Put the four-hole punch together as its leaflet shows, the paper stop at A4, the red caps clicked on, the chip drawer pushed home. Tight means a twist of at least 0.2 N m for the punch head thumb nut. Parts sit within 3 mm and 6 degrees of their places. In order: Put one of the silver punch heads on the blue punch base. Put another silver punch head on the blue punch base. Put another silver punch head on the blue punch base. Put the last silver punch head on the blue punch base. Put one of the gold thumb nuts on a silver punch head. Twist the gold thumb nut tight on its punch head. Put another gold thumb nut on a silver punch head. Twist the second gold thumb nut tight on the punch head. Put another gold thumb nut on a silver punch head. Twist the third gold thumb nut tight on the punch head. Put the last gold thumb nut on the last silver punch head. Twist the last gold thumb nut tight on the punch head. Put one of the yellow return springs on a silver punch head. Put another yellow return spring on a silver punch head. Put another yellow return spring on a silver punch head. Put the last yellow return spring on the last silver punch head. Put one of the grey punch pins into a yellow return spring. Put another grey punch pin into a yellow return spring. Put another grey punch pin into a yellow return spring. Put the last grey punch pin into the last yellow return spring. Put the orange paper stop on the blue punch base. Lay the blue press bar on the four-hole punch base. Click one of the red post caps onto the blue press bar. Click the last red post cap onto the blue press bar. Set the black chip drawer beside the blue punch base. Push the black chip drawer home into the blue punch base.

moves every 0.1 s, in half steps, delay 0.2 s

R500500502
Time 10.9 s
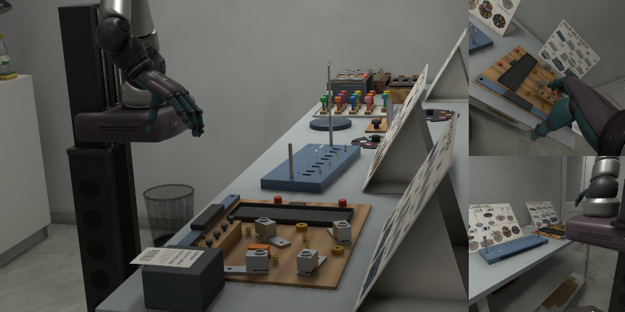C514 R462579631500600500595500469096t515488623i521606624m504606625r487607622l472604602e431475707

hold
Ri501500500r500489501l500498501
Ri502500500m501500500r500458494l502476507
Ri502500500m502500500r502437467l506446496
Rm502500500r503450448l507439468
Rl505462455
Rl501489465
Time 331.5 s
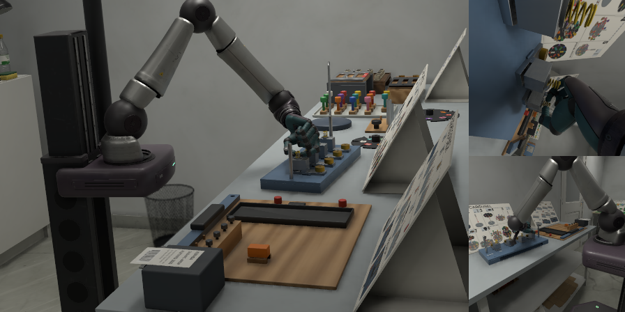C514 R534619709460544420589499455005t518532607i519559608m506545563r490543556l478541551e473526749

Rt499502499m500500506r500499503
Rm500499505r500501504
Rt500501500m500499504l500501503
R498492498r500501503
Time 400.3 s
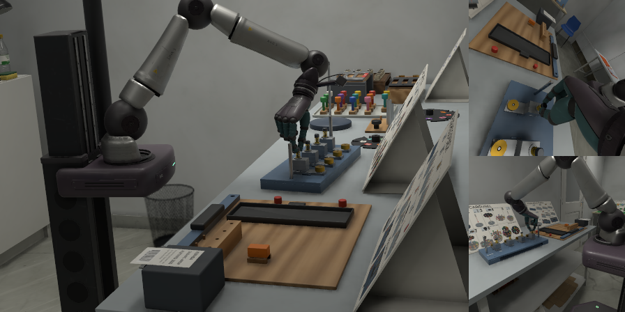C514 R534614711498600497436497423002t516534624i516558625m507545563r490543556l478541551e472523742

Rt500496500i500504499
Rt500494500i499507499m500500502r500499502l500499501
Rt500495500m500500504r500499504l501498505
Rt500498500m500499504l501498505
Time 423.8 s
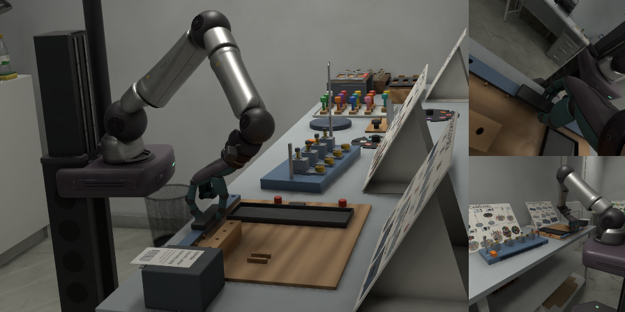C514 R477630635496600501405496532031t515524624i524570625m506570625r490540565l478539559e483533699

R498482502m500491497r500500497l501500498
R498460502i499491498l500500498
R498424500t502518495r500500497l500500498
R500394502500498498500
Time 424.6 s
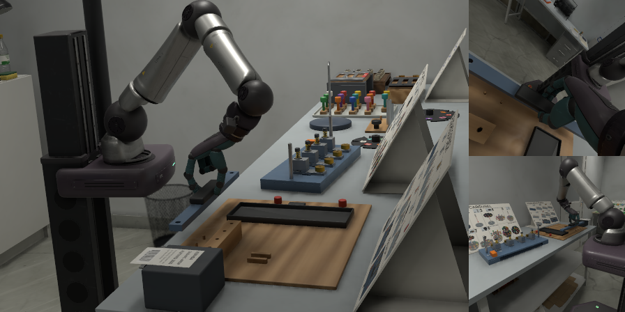C514 R477612635497600501405497530029t515525624i524569625m507569625r491541558l479540553e478527703

R538430561500450500500
R542454566500446500500e446460556
R542474566500446500500t501518495r500501499e447466548
R542486564500446500500
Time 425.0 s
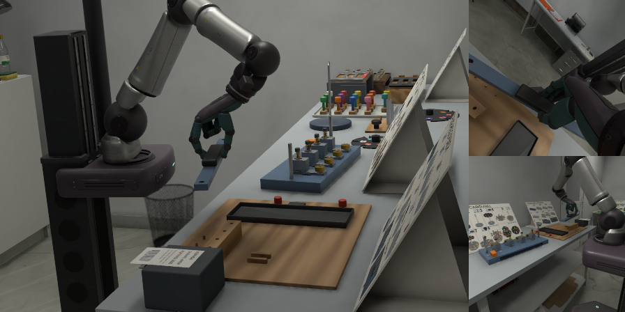C514 R483595643497600500400497507029t515525624i524569625m507569625r490542557l478541551e468518713

R542494564500448500500
R542496564500448500500
R540496565500448500500
R540496565500446500500
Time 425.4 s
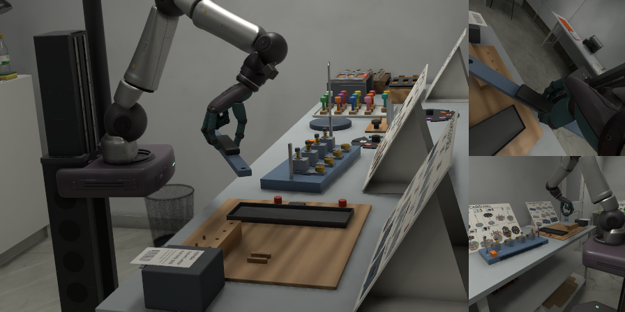C514 R490593654497600499403497477029t515525624i524569625m507569625r490542556l478541551e460512721

R540496565500446500500
R542498564500446500500
R542498564500446500500
R542496564500446500500
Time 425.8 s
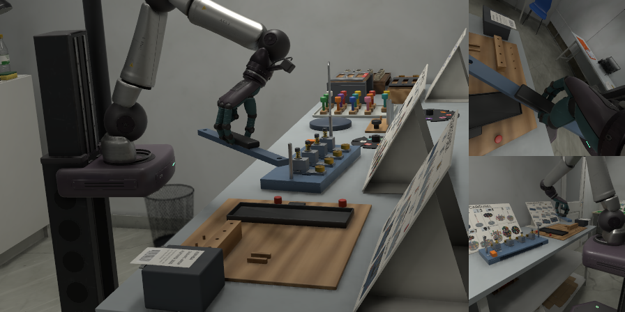C514 R497593665497600498415496448029t515525624i524569625m507569625r490542556l478541551e453509726

R540496563500446498500
R540496563500448498500
R540496565500448498500
R542496564500446500500
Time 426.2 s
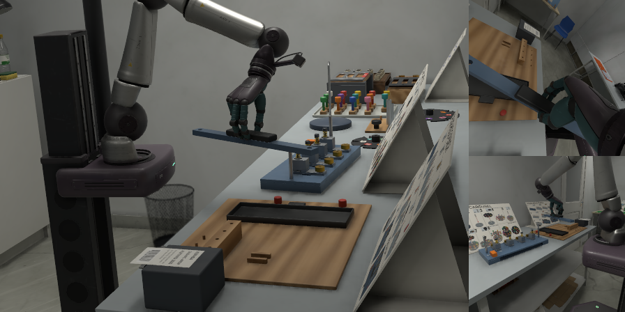C514 R505593676498600497435496424029t515525624i524569625m507569625r490542556l478541551e447507728

R542496564500446500500
R540496563500446500500
R540496563500446498500
R540496563500446498500
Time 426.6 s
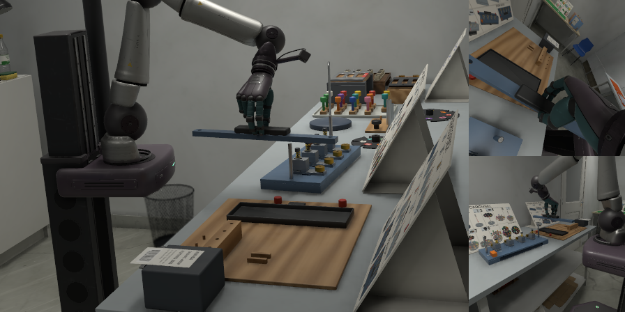C514 R512593686498600497461496408029t515525624i524569625m507569625r490542556l478541551e442506729

R540496563500446500500
R540496563500448500500
R540496563500448500500
R540496563502448498500
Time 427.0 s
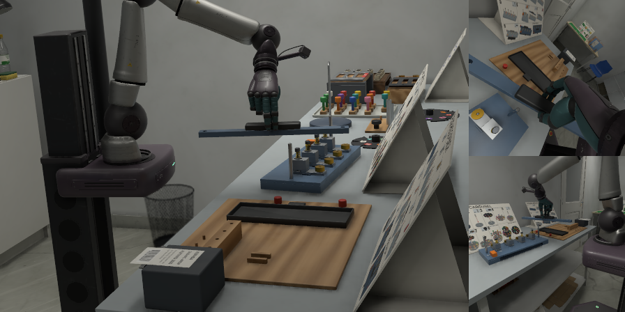C514 R519593697500600496491496400029t515525624i524569625m507569625r490542556l478541551e439505729

R540496563502446498500
R540496561500446500500
R540496563500446500500
R540496561500446500500
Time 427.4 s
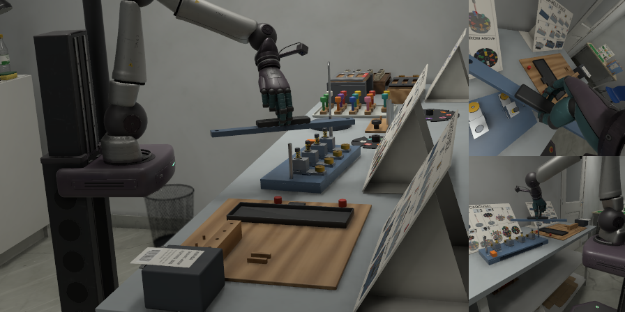C514 R526593708501600497521497402029t515525624i524569625m507569625r490542556l478541551e437505729

R540496563500446498500
R540496561500446498500
R540496563500446498500
R540496561500446498500
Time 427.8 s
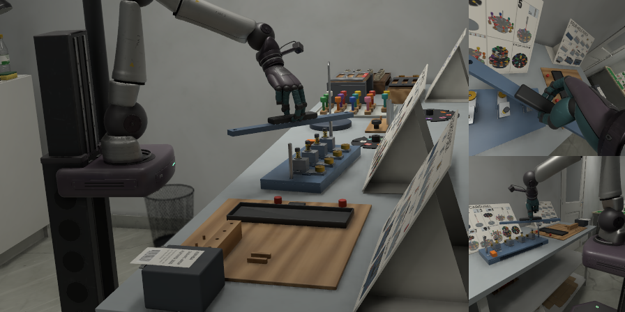C514 R533594718501600497550497414029t515525624i524569625m507569625r490542556l478541551e437505730

R538496561500448498500
R538500561500448498500
R537504557500450500500
R534510554502454500500
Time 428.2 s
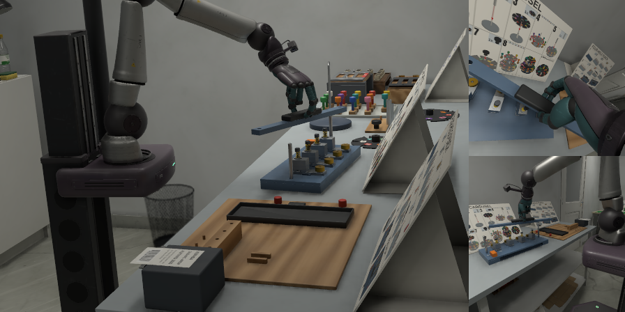C514 R541594729503600497574496433029t515525624i524569625m507569625r490542556l478541551e438505730

R526516540502464500500
R519522528502474498500
R509518516
R503514507500492498500
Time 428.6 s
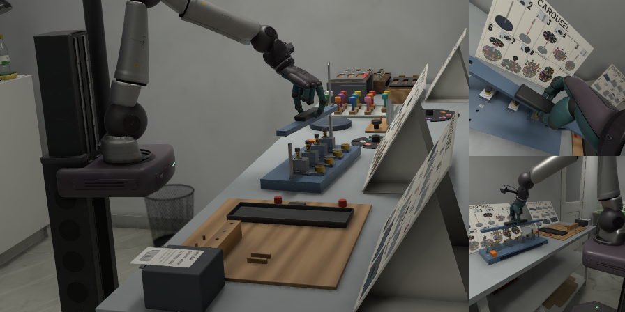C514 R546596738502600498589497454029t515525624i524569625m507569625r490542556l478541551e441506731

R498506502
R496502497
R496500497
hold
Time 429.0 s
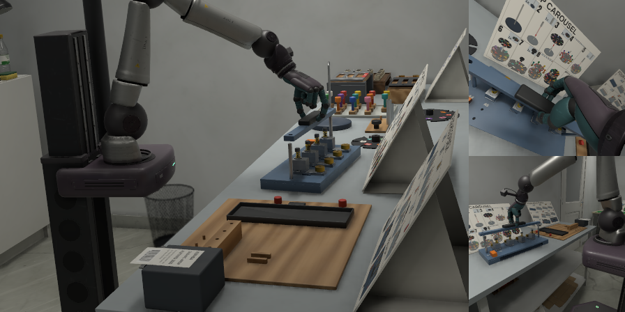C514 R548599739503600499591496458029t515525624i524569625m507569625r490542556l478541551e443507731

hold
hold
hold
hold
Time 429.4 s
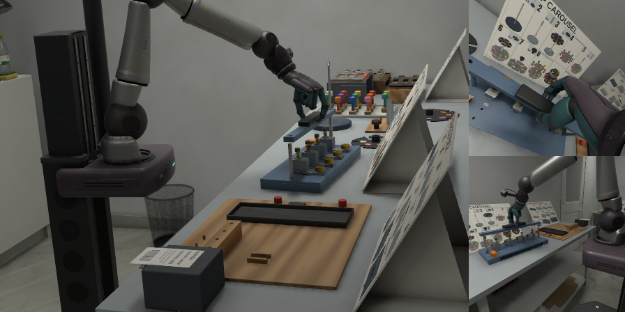C514 R547600739503600499591496458029t515525624i524569625m507569625r490542556l478541551e443507731

hold
R496494497
hold
hold
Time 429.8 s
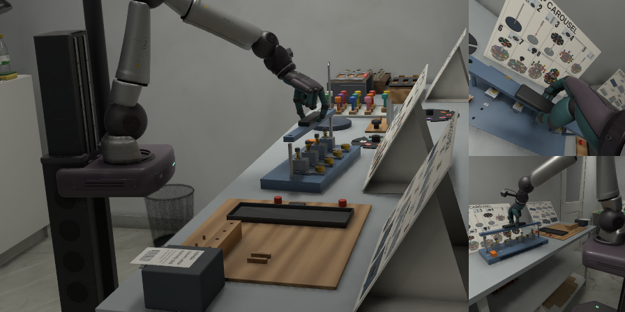C514 R547600739503600499591496458029t515525624i524569625m507569625r490542556l478541551e443507731

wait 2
R497496495502502500500
R497498493
R497498493502502498500
R497500495
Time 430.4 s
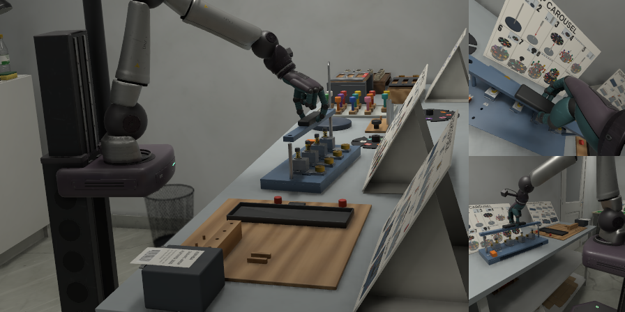C514 R547600739503600499591496458029t515525624i524569625m507569625r490542556l478541551e443507731

R496500497
R496502499
R498504500
R498506500
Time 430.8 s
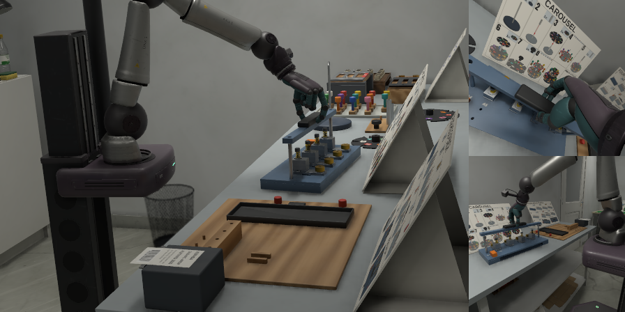C514 R547600738504600500590496457029t515525624i524569625m507569625r490542556l478541551e443507731

R498504498
R496504497
hold
hold
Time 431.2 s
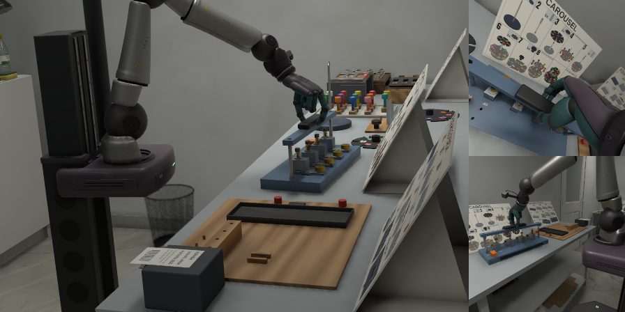C514 R547602739504600500590496457029t515525624i524569625m507569625r490542556l478541551e444507732

hold
R498496500
hold
hold
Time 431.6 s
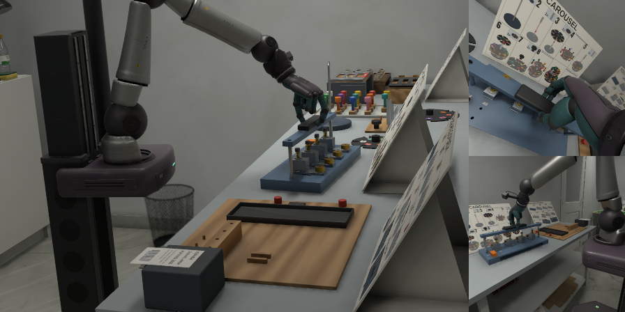C514 R547602738504600500590496457029t515525624i524569625m507569625r490542556l478541551e444507732

R498502500
R498508498
R496516497
R496516497
R496516499
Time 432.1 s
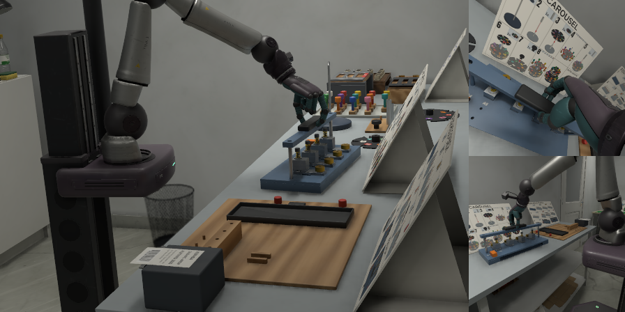C514 R547603739504600500590496457029t515525624i524569625m507569625r490542556l478541551e444507732

R498512500
R498508500
hold
hold
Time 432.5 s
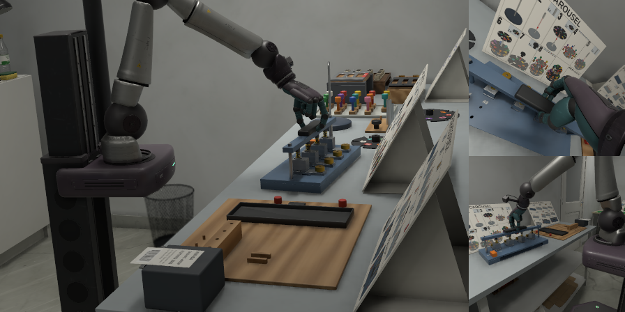C514 R547607738504600500590496457029t515525624i524569625m507569625r490542556l478541551e446508733

hold
R498500498t501514497i499493499m499494499
Rt500505499i500498499m500498499
Rt500499500i500501500m500501500
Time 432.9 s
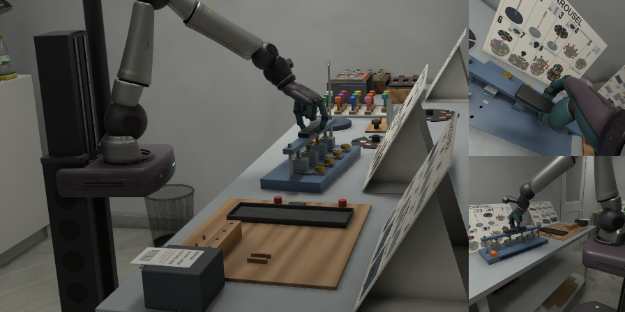C514 R547607739504600500590496457029t515525624i524569625m507569625r490542556l478541551e446508733

Rt500497500i500503500m500503500
Rt500496500i500504500m500504500
hold
Rm500503500r500500501l500500501
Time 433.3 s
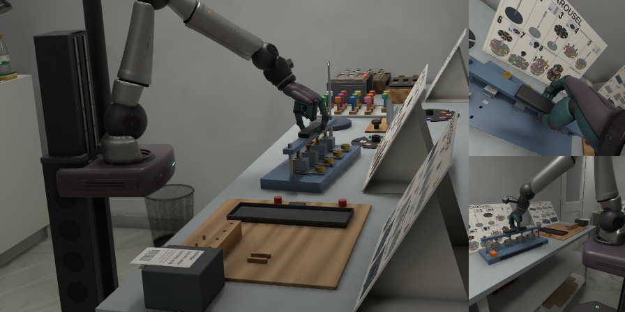C514 R547607739504600500590496457034t515522624i524571625m506571625r490542556l478541551e446508733

Ri500501500r500500503l500499503
Rt500499500i500501500r500499504l501497504
Rr500498507l501498505
R496496497l500499503
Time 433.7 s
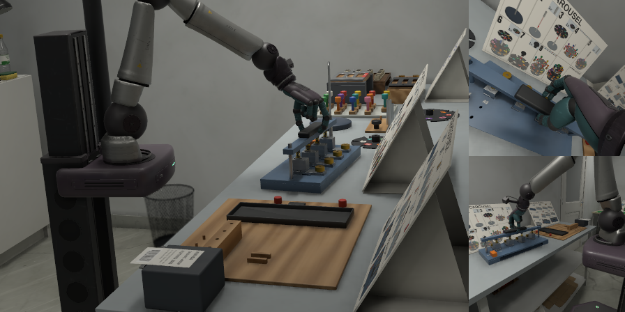C514 R547607739504600500590496457040t515520624i524574625m506575625r490542558l478541553e446508733

R495482495500502500500r500500503l500500502
R492466488500506500500r500500502l500500502
R485450464500520500500r500500502
R474442437500536500500l501500502
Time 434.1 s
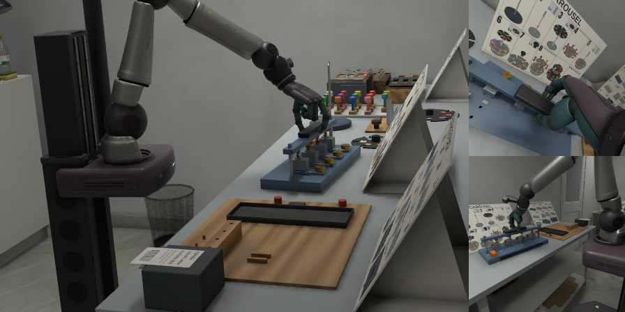C514 R547606738504600500590496457041t515519624i524574625m506575625r490541564l478539557e446508733

R459452404500556500500
R449466379500570500500l500500501
R442484364500580502500l500500501
R442492357500582502500
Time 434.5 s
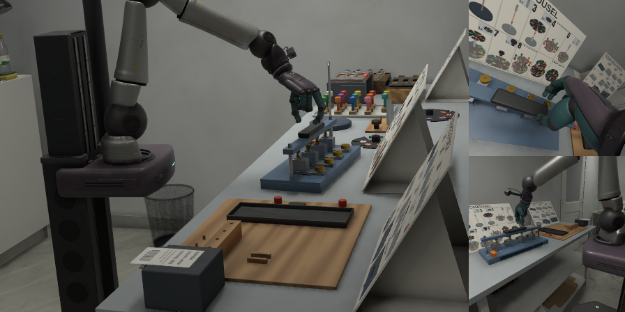C514 R543598727504600499579496438041t515519624i524574625m506575625r490540566l479539559e441506731

R440496355500584502500
R438498355498584502500
R438500355498586502500
R440502355498584502500
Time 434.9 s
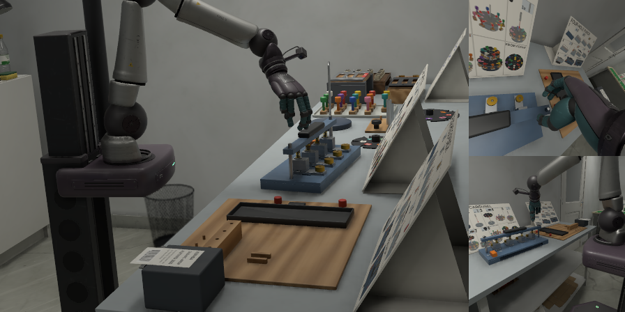C514 R533597704502600498542497409041t515519624i524574625m506575625r490540566l479539560e439505729

R442516357500582502500
R444536366500578500500
R453572392500564500500
R465604421500546500500
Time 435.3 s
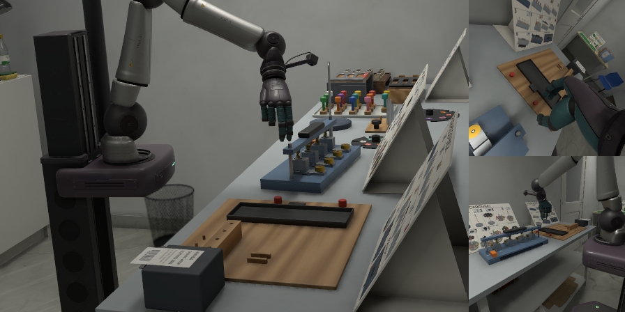C514 R524598680500600497495497400041t515519624i524574625m506575625r490540566l479539560e444507729

R479622455500526502500
R488622477
R493600493
R496576499
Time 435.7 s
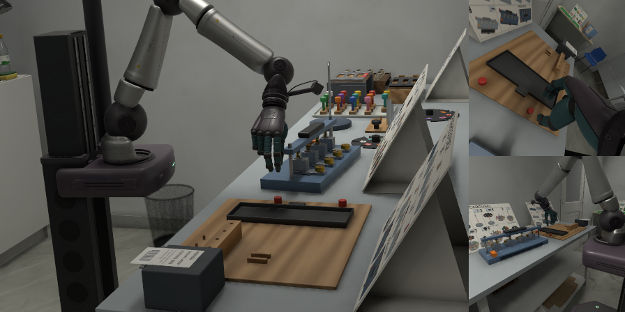C514 R518615668499600497470497405041t515519624i524574625m506575625r490540566l479539560e458512729

R498546500
R498526500
R498512500
hold
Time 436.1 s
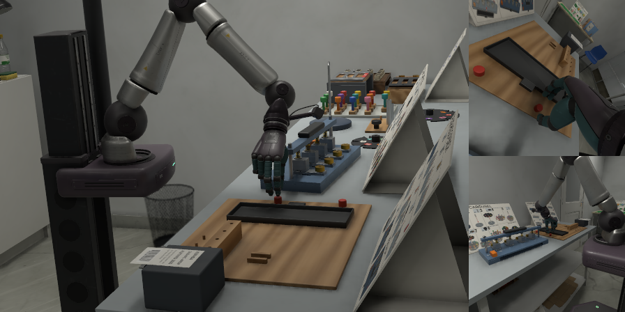C514 R518627667498600497469497405041t515519624i524574625m506575625r490540566l479539560e468517730

hold
R500500500
hold
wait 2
R498508500t500505500i500495500m500495500
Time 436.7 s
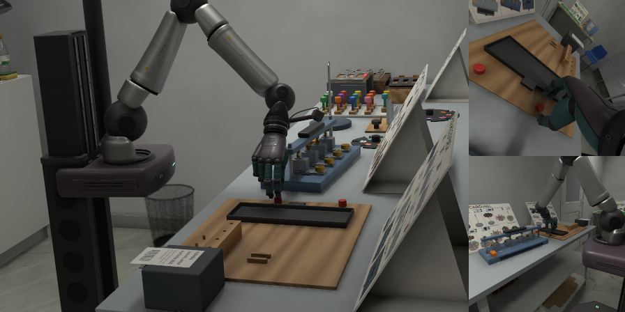C514 R518629667498600497469497405041t515519624i524574625m506575625r490540566l479539560e469518730

R498516500498500498500
R498524500m500495500
R500522498t500502500i499499500m500499500
R500516498t501507499i499497500m500496499r500500498l500500498
Rt500501500i500499500m500499500r499500500l501500500
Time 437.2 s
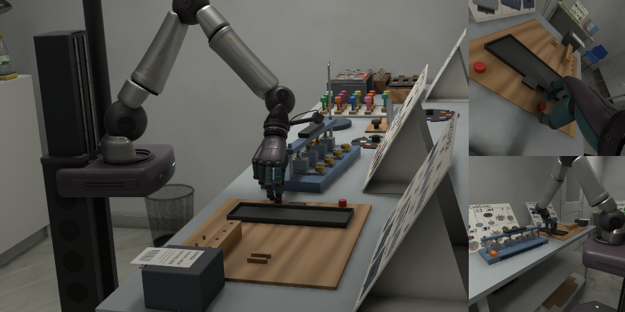C514 R518631667499600497469496405031t515524624i524570625m506570625r490540566l479539560e470519731

Rt500505499i500497499m500496499r500500499l500500499
Rt499497500i500501500m500501500r500500501l500500501
hold
Rt500497501r500500501
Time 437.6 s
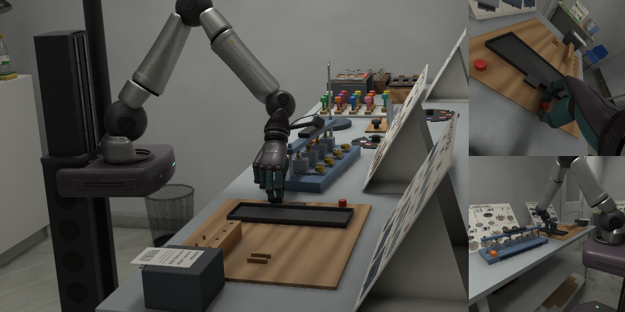C514 R518633667499600496469496405024t515528624i524567625m506567625r490540565l479539559e472520731

Rt500503501i500496501m500496501
Ri500496500
Rt500505500i500495500m500495500
Rt500505500i500494500m500494500
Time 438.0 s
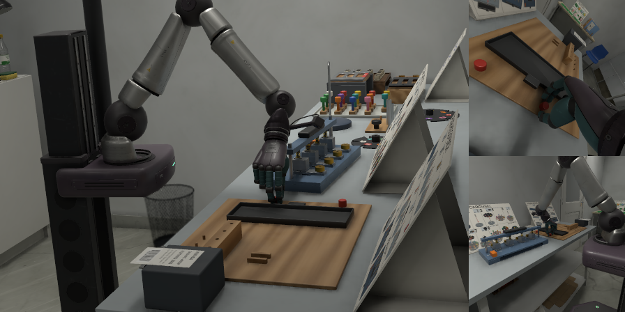C514 R518633667499600496469496405025t515527625i523567626m506566626r490540566l478539560e472520731

Rt500505500m500494500
Rt500505500i500494500m500494500
Rt500500499i500494499m500500499
Ri500493500
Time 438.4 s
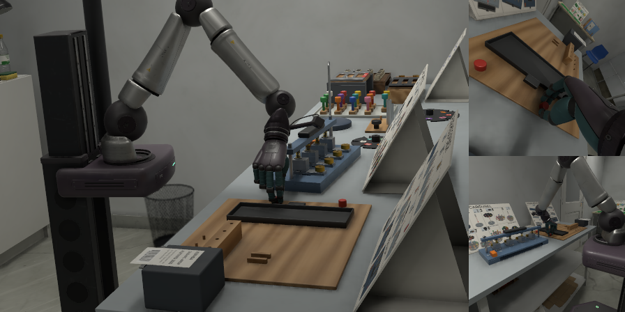C514 R518633667499600496469496405014t515531625i524560626m506561626r490540566l478539560e472520731

Rt500507498i500498499m500496498
Rt501515497i499497498m500492498r500500498l500501498
Rt501514497i499498498m500494498r500500497l501500497
Rt501513497i499496498m499493498l501501497
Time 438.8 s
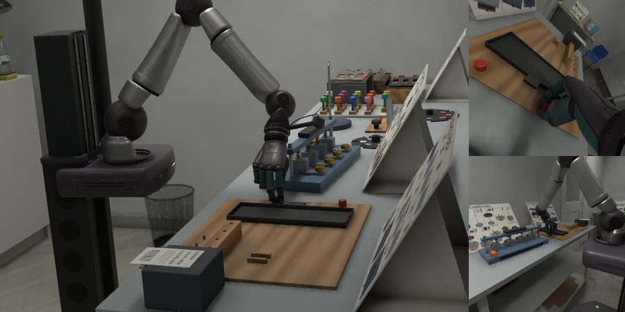C514 R518633667499600496469496405013t515531624i524557626m507560625r490540566l478539559e472520731

R498490500t501513496i499494498m499492497r500500497l501501497
R498472500r500500497
R498444500t501513496l500500498
R496414499m500491496r500500497l500500498
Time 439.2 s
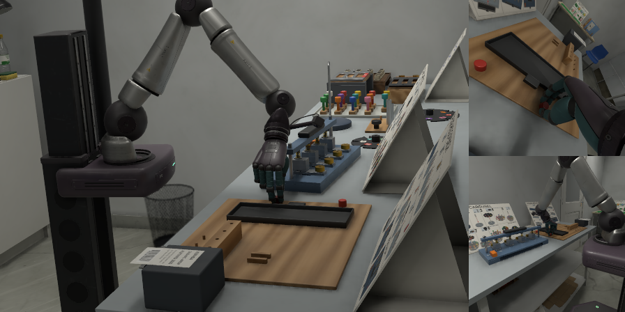C514 R518632667499600496469496405011t515533625i524558625m506560626r490540562l479540556e472520731

R499384504500498500500t501514496l500500498
R504362511500494500500i498494498r500501497l500501498
R513360535500482500500t501515496i498493498l500501498
R527376567500466500500t501517495m499490496
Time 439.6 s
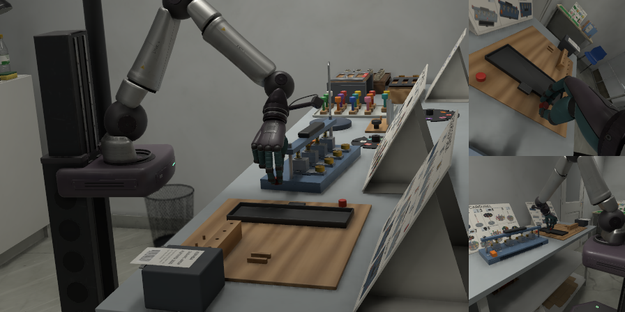C514 R518618668500600496469496405011t516533625i524558625m507560626r490540559l479540553e464515731

R541408600500448500500m499490495r500501499l500501499
R551444627500436500500t501517494m499489495
R557472640500428500500i498492497r499501499
R560490647502426500500
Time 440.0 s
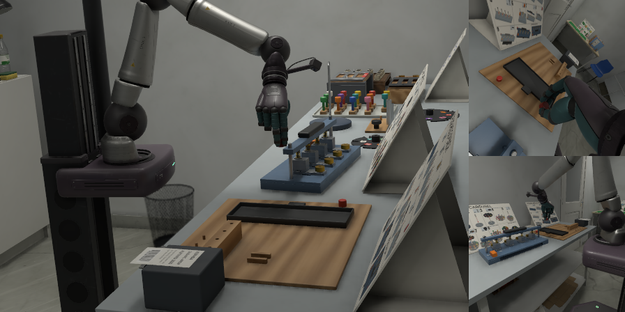C514 R523598679500600496489496401011t516533625i524558626m507560626r490542557l478542551e449508730

R560496647502424500500
R560500647500424500500
R560500647500424500500
R562500647500424500500
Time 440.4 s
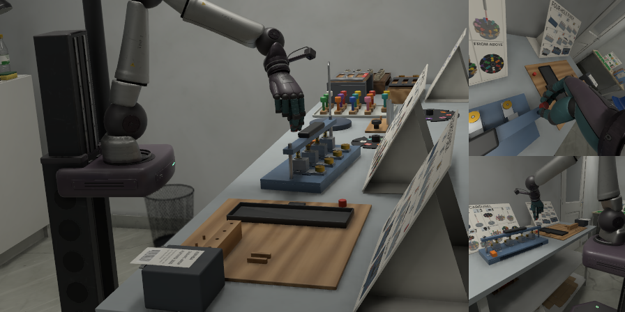C514 R534596703501600497532497405010t516533625i523557625m507559626r490542556l478542551e442506731

R562498647500424500500
R562498647502424498500
R560498647502424498500
R560498647502424498500
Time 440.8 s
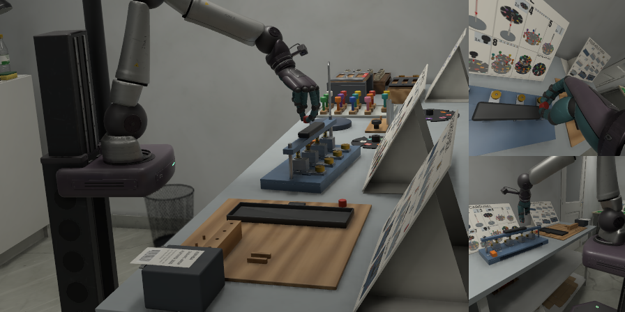C514 R544596728502600497569496428010t516533625i523557625m507559626r490542556l478542551e443507733

R560498645500424500500
R562498645500424500500
R559502641502426498500
R555508632502432498500
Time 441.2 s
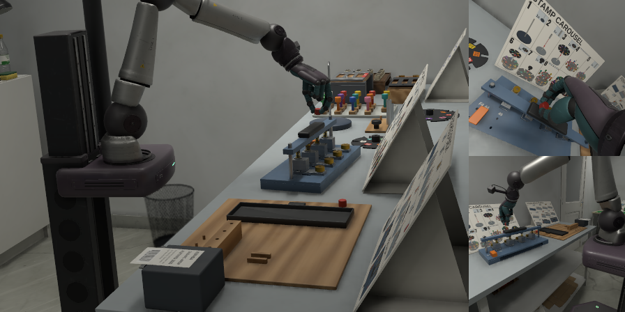C514 R555596753503600498593497464010t516533625i523557625m507559626r490542556l478542551e448509736

R545516607502444498500
R533526576502460498500
R520528543502476498500
R509524518t500516495i499493498m499489495r500501499
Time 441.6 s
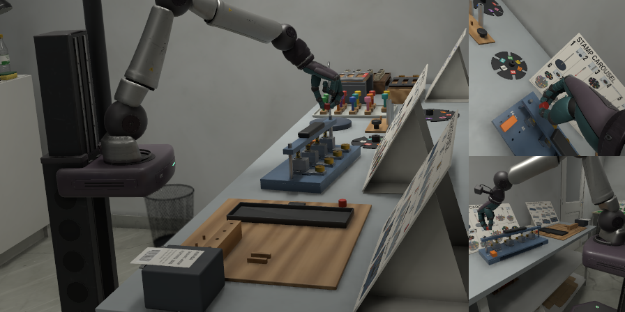C514 R564598775503600499600497501010t516533625i523557625m507559626r490542556l478542551e458513737

R501514506
R498508500502498500500
hold
hold
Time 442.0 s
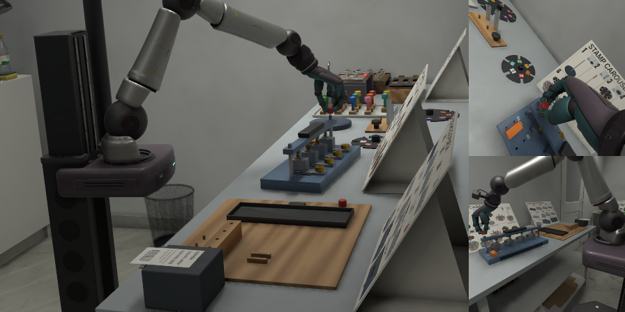C514 R566602779504600500600496508010t516533625i524557626m506559626r490543556l478542551e463516738

hold
hold
R496500501495500493500
R495500503492500488500
R493502503
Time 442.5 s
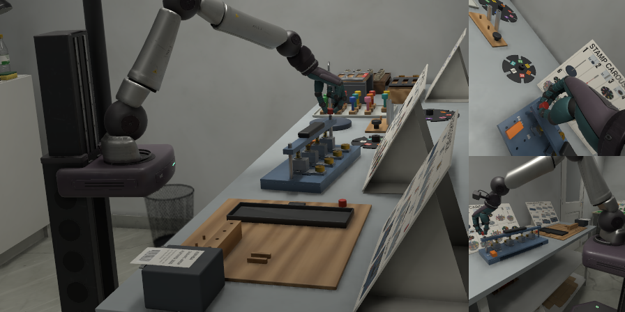C514 R566602779503600501600497509010t516533625i524557626m506559626r490543556l478542551e463516737

R496504501
R496506497
R498508498
R498508498
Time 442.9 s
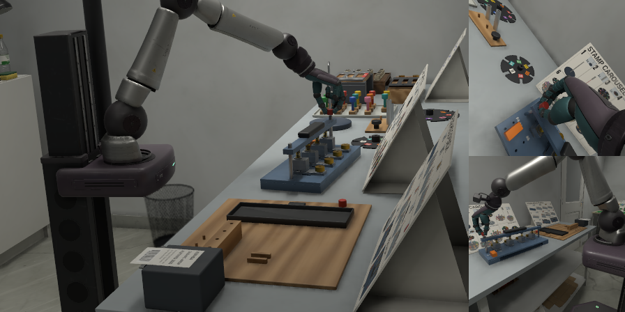C514 R565603779508600497599492509010t516533625i524557626m506559626r490543556l478542551e462515740

R498508498
R498510498
R498510498
hold
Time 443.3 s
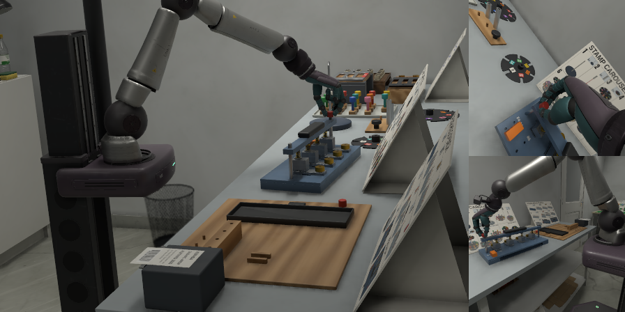C514 R566605779508600497599492509010t516533625i524557626m506559626r490543556l478542551e462516741

hold
Rt499516495m500489494
hold
hold
